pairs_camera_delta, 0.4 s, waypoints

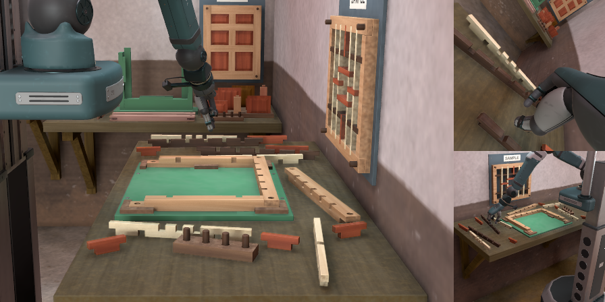R -44 -73 1798, 22 95 21, 14 -25 96, 11, tips 15 28 125, 16 65 126, 6 43 74. Base. Camera 413, 1 -97 -22

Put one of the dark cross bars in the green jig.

position x=-32 y=+5 z=+87 rotation rx=-1.6 ry=-11.9 rz=-9.6 thumb thumb_x=+0 thumb_y=+0 thumb_z=+0 index index_x=+0 index_y=+1 index_z=+0 middle middle_x=+0 middle_y=+1 middle_z=-1 | base forward=+0 left=+0 turn_left=+0.0
